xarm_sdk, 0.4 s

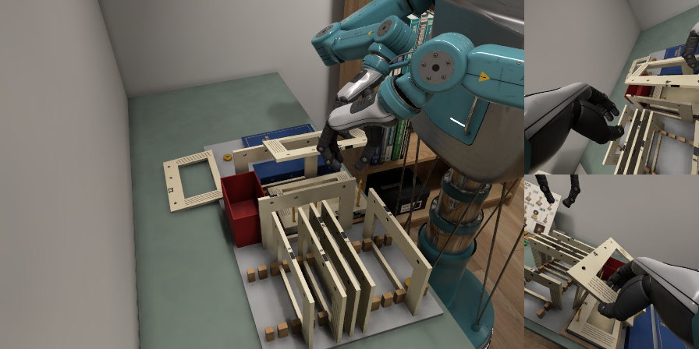R 367 5 222, 5 38 -92, 100 -6 4, 29, tips 15 25 124, 23 69 125, 6 69 125. L 489 209 320, 0 -1 -100, -82 58 -1, 19, tips 15 -30 124, 23 -64 125, 6 -64 125. Base. Camera 756 698 748, -18 -75 -64, -96 28 -5
right.set_servo_cartesian([366.7, 5.3, 222.0, 177.8, -22.5, 87.7])
right.set_gripper_position(254)
right.move_thumb(14.9, 25.1, 124.1)
right.move_index(23.4, 69.0, 125.0)
right.move_middle(6.4, 68.6, 125.1)
left.set_servo_cartesian([488.6, 208.9, 319.7, -179.3, -0.5, -125.4])
left.set_gripper_position(171)
left.move_thumb(15.2, -29.8, 124.1)
left.move_index(23.4, -64.0, 125.1)
left.move_middle(6.3, -64.3, 125.3)
base.move(0.0, 0.0, 0.0)

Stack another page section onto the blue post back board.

right.set_servo_cartesian([358.3, -10.5, 210.1, 177.7, -6.5, 89.3])
right.set_gripper_position(121)
right.move_thumb(14.8, 42.8, 119.2)
right.move_index(22.6, 60.5, 123.0)
right.move_middle(6.1, 59.4, 121.9)
left.set_servo_cartesian([482.1, 229.2, 311.5, -180.0, 0.0, -115.6])
left.set_gripper_position(172)
left.move_thumb(15.5, -30.1, 124.1)
left.move_index(23.4, -64.3, 125.1)
left.move_middle(6.3, -64.2, 125.3)
